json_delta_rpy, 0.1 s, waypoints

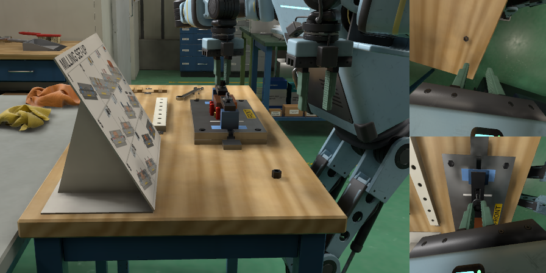R 317 -115 113, 0 0 -100, -100 -4 0, 16. L 301 405 163, 0 0 -100, -100 8 0, 39. Base. Camera 757 1215 375, -27 -92 -30, -96 28 2

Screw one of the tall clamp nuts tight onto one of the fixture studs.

{"right": {"position": {"x": -0.5, "y": -0.2, "z": 0.7}, "rotation": {"roll": 0.0, "pitch": 0.0, "yaw": -42.1}, "grip": 0.00}, "left": {"position": {"x": 0.8, "y": -0.8, "z": 0.5}, "rotation": {"roll": 0.1, "pitch": -0.4, "yaw": 0.7}}, "base": {"forward": -0.5, "left": 0.1, "turn_left": 0.0}}
